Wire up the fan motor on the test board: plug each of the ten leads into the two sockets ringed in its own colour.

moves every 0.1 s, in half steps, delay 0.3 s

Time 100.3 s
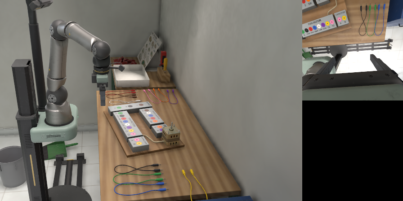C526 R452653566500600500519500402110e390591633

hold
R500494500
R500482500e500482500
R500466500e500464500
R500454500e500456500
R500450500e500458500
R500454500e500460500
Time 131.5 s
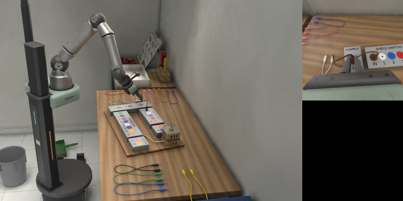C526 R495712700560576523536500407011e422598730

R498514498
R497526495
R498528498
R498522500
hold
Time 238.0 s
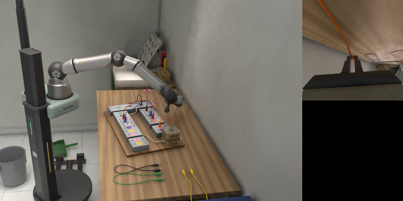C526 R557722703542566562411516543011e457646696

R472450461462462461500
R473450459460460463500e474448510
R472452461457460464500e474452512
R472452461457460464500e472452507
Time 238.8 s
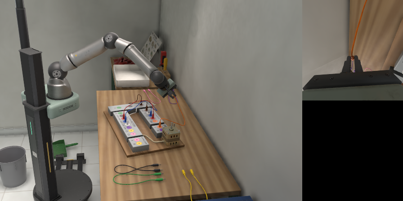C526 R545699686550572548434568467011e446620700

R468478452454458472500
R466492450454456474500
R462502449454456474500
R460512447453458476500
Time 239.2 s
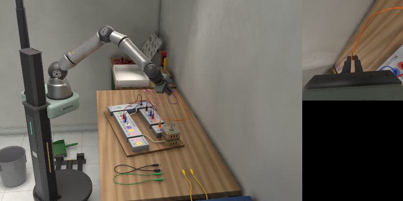C526 R539691677553574541463564433011e439611700

R459518444453458478500e489486492
R461524445455458480500e494492489
R462532447458462483500e497496483
R462544449468470486500e505506481
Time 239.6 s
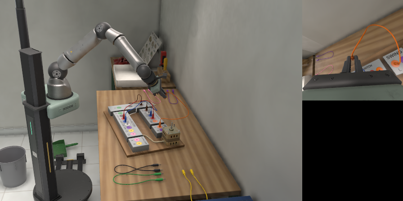C526 R529692664557576531505534406011e435605698

R465558453475478492500
R474562465485488495500
R480558474492494497500
R487546483
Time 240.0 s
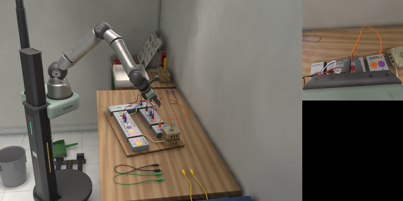C526 R521700653559577524532505405011e435604694

R492532490
R496516497
hold
hold
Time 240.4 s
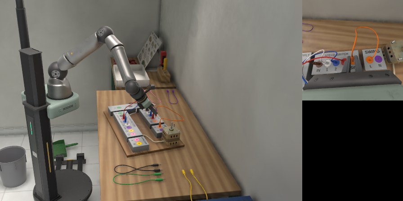C526 R517711647560577523536500407011e438609690

hold
hold
R500510502
R500520502
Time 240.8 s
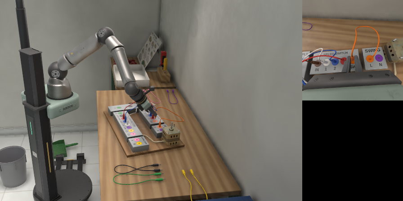C526 R517713647560577523536500407011e439610689

R500524500
R500520500
R500510500
hold
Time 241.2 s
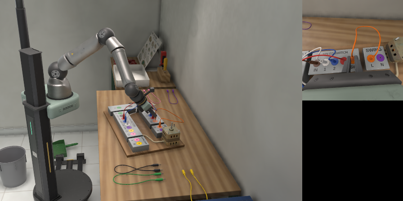C526 R517716648560577523536500407011e440611689

hold
R500512500
R500522500
R500528500
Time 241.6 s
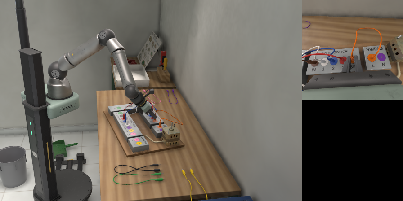C526 R517717648560577523536500407011e441612688

R500528500
R500528500
R500520500
R498506498
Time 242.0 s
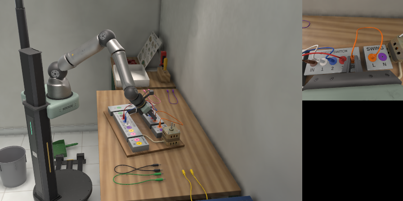C526 R517719648561576524536500407011e442613688

R498496498
R498494498
hold
hold
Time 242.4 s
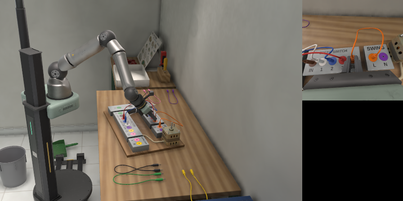C526 R517720648560576523536500407011e442614687

R498496498500500500512
R498498498
hold
hold
R494490499
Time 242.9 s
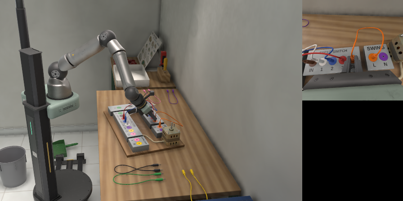C526 R517720648559577523536500407018e442614688

R487474496
R481454493
R477436492
R478422498504502501500e461454516
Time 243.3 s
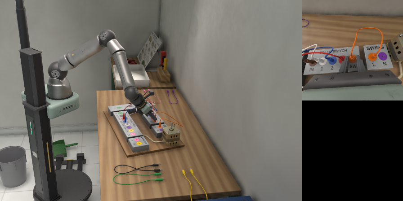C526 R516719647559577523536500407023e441613688

R484416511508506503500
R496428534515512509500
R509446556523520510503
R520470585532526516500
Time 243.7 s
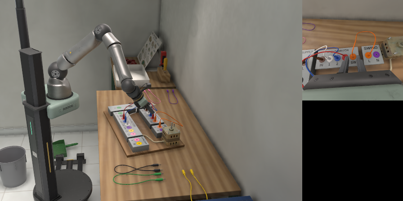C526 R511705646560577523535501407023e434604689

R523490603539532519500
R527500612545536524500
R529504617544538526500
R528506619544538528500e506510546
